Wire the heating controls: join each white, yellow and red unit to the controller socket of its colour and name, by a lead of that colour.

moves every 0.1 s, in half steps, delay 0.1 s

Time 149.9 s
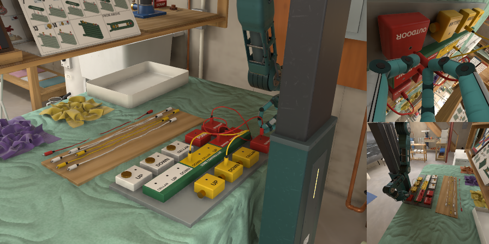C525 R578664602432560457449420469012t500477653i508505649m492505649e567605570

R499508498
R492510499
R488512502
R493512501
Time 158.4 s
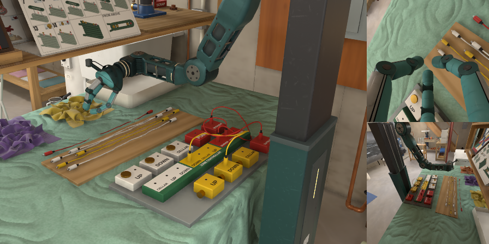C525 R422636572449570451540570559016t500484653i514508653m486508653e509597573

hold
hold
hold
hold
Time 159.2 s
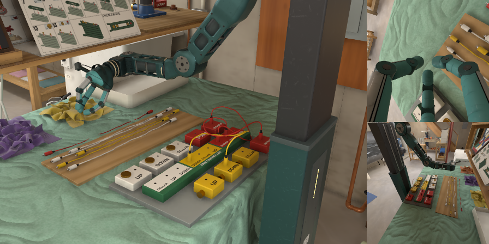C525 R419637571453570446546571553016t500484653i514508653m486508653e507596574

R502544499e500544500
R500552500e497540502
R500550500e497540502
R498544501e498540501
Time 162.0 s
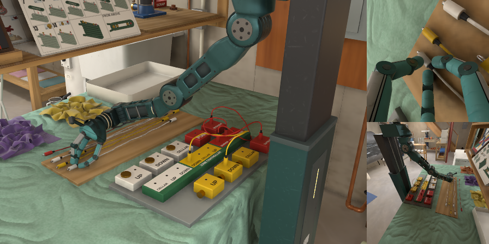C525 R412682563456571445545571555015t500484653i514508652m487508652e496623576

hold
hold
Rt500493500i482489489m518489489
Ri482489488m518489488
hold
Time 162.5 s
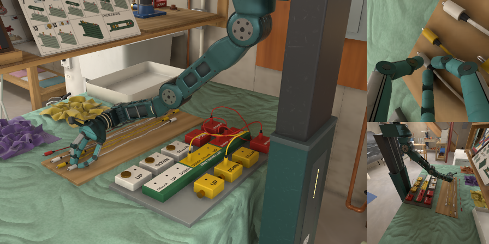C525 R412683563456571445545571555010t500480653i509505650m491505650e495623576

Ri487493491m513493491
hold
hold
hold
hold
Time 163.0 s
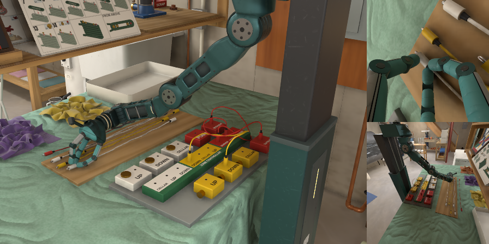C525 R412683563456571445545571555012t500477653i508505650m492505650e495623576

hold
R510476497508488497500
R521452494513476494500
R534444488520466489500
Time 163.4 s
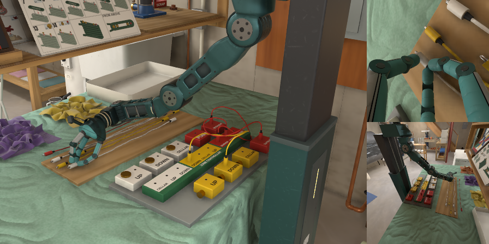C525 R414678562462574445541567562012t500477653i508505650m492505650e497625574

R549450484523460487500
R562460482527456486500
R565470482526458487500
R546484487515474490500
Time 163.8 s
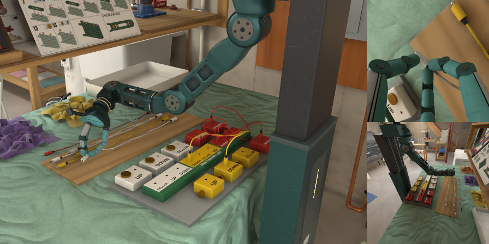C525 R426670559484586452526551582012t500477653i508505650m492505650e498627571

hold
R503500500499498498500
hold
hold
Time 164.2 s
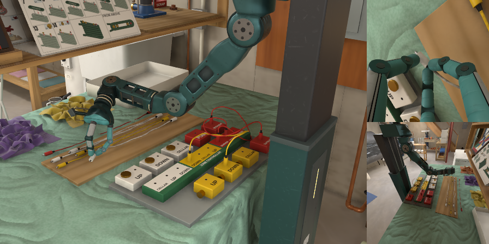C525 R429670559488588453523548584012t500477653i508505650m492505650e498627571

R500492500e500492500
R500478500e500478500
R500462500e500464500
R500448500e500458500
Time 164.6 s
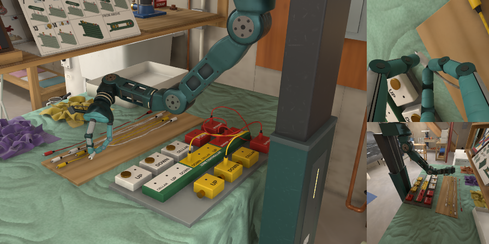C525 R428665559488587453523549584012t500477653i508505650m492505650e498624571

R500446500e500456500
R500454500e500456500
R500456500e500456500
R500456500e500456500
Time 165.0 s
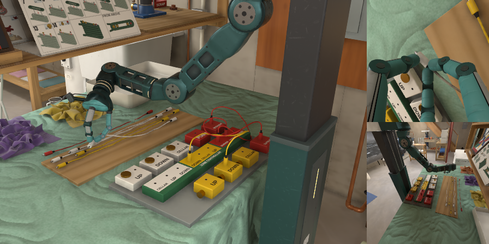C525 R428655559488587453523549584012t500477653i508505650m492505650e498614571

R500456500e500456500
R500458500e500456500
R500460500e500458500
R500468500e500458500
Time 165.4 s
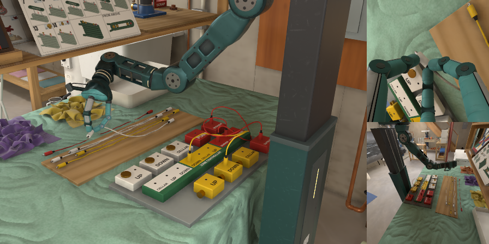C525 R428646559488587453523549584012t500477653i508505650m492505650e498605571

R500482500e500470500
hold
hold
hold
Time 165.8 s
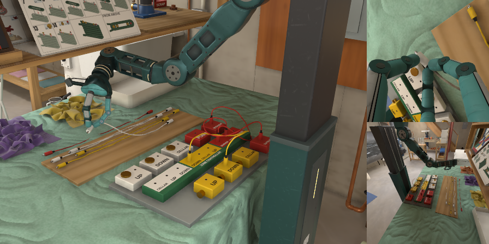C525 R428644559488587453523549584012t500477653i508505650m492505650e498601571

hold
R511498494522500508500
R524498486542500515500
R546500474552500515500
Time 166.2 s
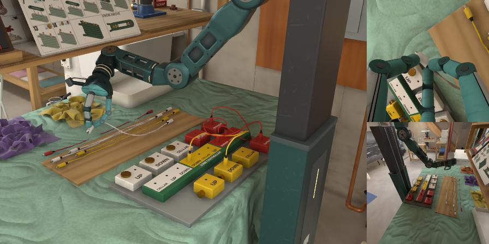C525 R431644558482594470520533592012t500477653i508505650m492505650e503606566

R565502466553502509500
R586506457551504503500
R600510452550506499500
R607512451546506494500
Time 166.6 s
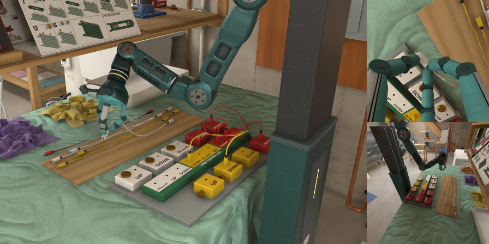C525 R447646550480598503522502597012t500477653i508505650m492505650e521617552

R610514452544504491500
R610516452543502486500
R608520450543498484500
R601528453544494481500
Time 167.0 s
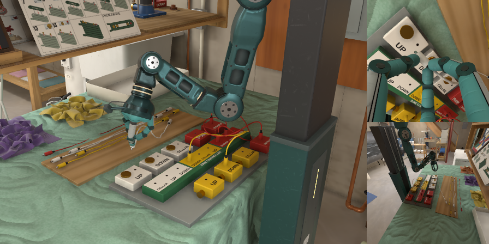C525 R473649540490592537521466591012t500477653i508505649m492505649e538621545

R593534460545490480500
R576542468547488478500
R557548473548488480500
R536554481545488482500
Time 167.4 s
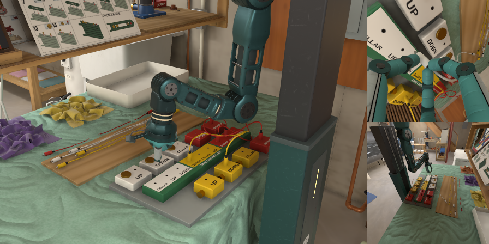C525 R487657535497578563509438578012t500477653i508505649m492505649e544621544

R520552487538488487500
R508534494522492493500
R503512498508496497500
hold
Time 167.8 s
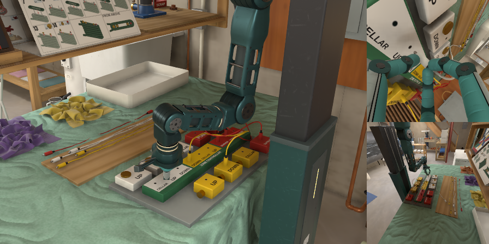C525 R490664533498565576500424565012t500477653i508505649m492505649e542621542

R500500500
hold
hold
R496510495506500498500
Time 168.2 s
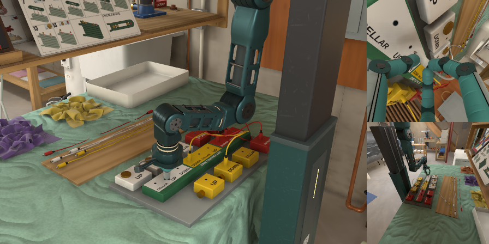C525 R489664533498565576500424565012t500477653i508505649m492505649e542621542

R494518492512500498500
R498518497509500498500
R502514506
R503514508
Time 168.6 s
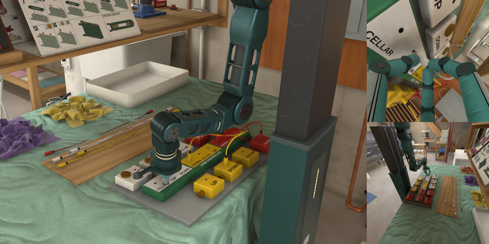C525 R489667533499561579499421561012t500477653i508505649m492505649e540621541

R502514503
R501516502
R498520501
R498524501
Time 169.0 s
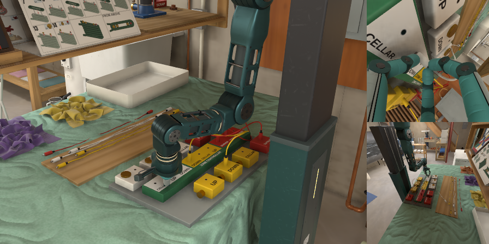C525 R489669534498560580500420560013t500477653i509505649m491505649e540620541

R498524501
R500518503
hold
hold
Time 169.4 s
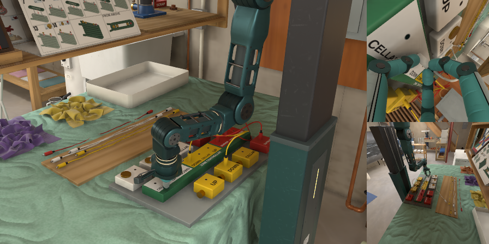C525 R489670533498560580500420560013t500477653i509505649m491505649e540620540

hold
hold
R500506500
R500498500
R500496500
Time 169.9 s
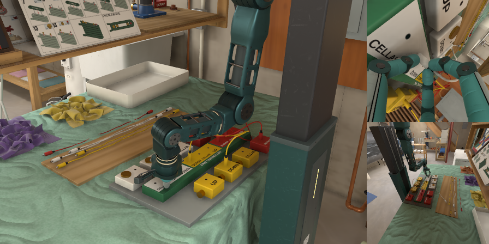C525 R489670533498560580499420560013t500477653i509505649m491505649e540621541

hold
hold
hold
R500502500t500503500i505503503m495503503
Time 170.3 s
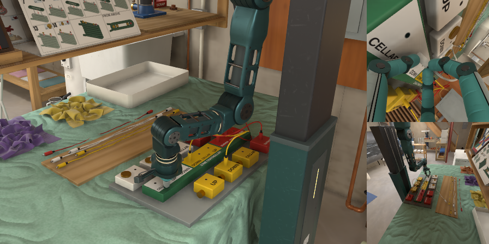C525 R489670533498561579499421561012t500477653i508505649m491505649e541621541

R499504498t500505498i501501501m499501501
Rt500507498i498499500m502499500
R500500497t500503500i507504503m493504503
R499482480500500503500i508505503m492505503
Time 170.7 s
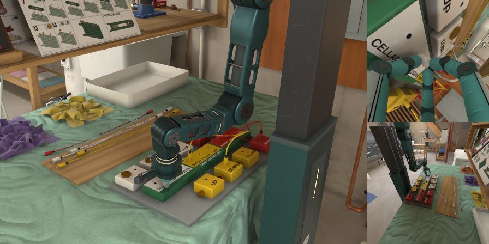C525 R489670533499561579499421561011t500482651i510506650m490506650e540621541

R496460457498498507500i509505503m491505503
R496438434492494516500i503502501m497502501
R496426421489490524500i499500500m501500500
R501418420483488534500m502499499
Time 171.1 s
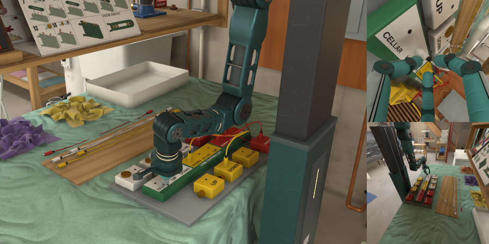C525 R488659521489564576505424565022t500482652i517510653m483510653e539620537

R503418426479486537500
R506420437473486540500
R506420447471486541500
R511420456470488539500
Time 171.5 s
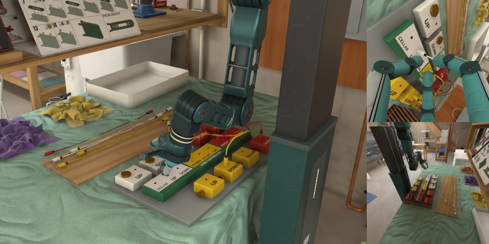C525 R488642506462570561517441579020t500482652i516509653m484509652e542620537

R511426466470488534500
R507454479481492521500
R502482493
hold
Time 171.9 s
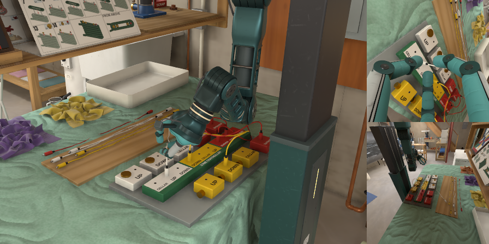C525 R490632501448570548521456587020t500482652i516509653m484509652e544621539

hold
hold
hold
R490496529516486510500t500501499i498499499m501499499
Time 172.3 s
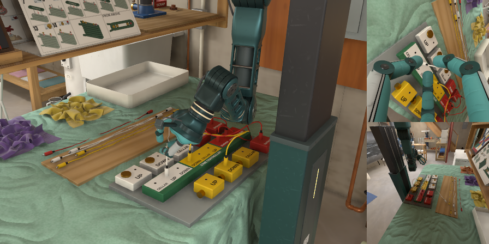C525 R489632501448570549521455587020t500482652i516509653m484509652e544621538

R478492559532472518500t500506497i492495496m507496496
R473492575543466519500t500501500i498499499m501499500
R473496575548468516500t500506498i492495496m507496497
R475502571550472512500t500510496i488493493m512493494
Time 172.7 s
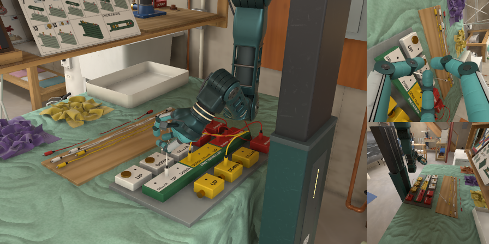C525 R485630513432552552511438577012t500485651i511507651m487507651e549621551

R476504570552472507500t500513493i484491490m516491490
R481504566552474505500t500495503i507504504m495503504
R484504564554474503500
R486504562554476501500m493504504
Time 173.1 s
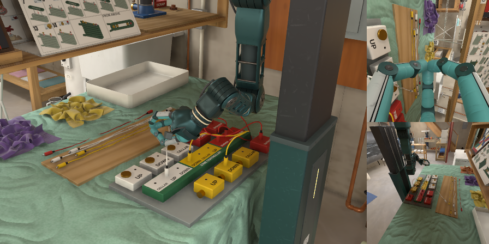C525 R480630527420529552502414551003t500489650i508505649m492505650e556619563

R487506564554476498500
R489506560553478493500t500499500
R490506559555480492500
R492506557555484489500
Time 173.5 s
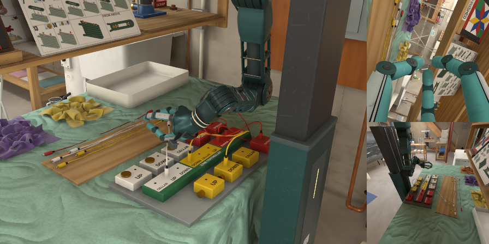C525 R477630540412512546493401514015t500484653i514508652m486508652e564616570

R495508558554486488500
R496508559553490483500
R496510559554492481500
R495512558554496478500
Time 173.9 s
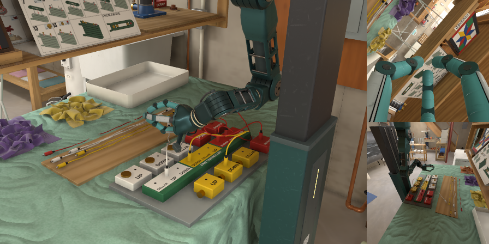C525 R476632552409504540484405474016t500484652i514508652m486508652e572613571

R494514561553500473500
R493514562550504470500
R491516563548506467500
R490520564545510464500
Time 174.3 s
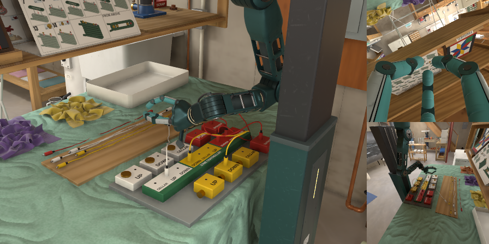C525 R474635565410507542467426442016t500484652i514508652m486508652e577614563

R488524568543512461500
R486524572541512458500
R487526574536512456500
R490526577534510456500
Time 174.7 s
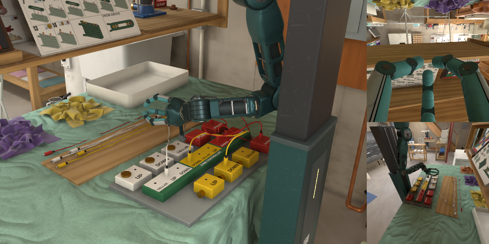C525 R472640580417518552445459427016t500484652i514508652m486508652e573617552

R495528578531508452500
R502530577529504449500
R508530575526500446500
R514530573523498446500
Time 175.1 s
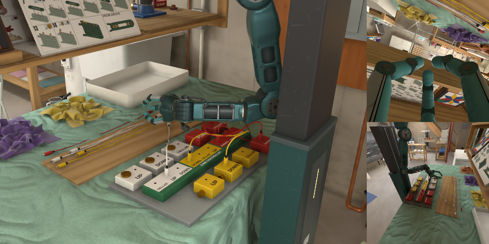C525 R472646596428533561434497425016t500484652i514508652m486508652e567619545

R517530570522498447500
R521530568521498445500
R524532565517498444500
R527532563514500443500
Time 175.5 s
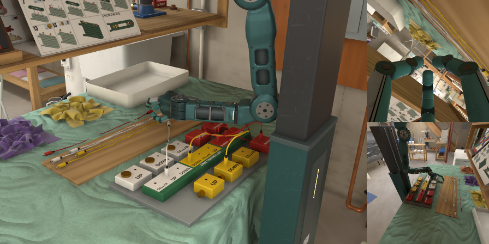C525 R477653611444549566442534426016t500484652i514508652m486508652e561620542

R530534560514500443500
R529534556512498442500
R528536554510498441500
R525538551505498442500
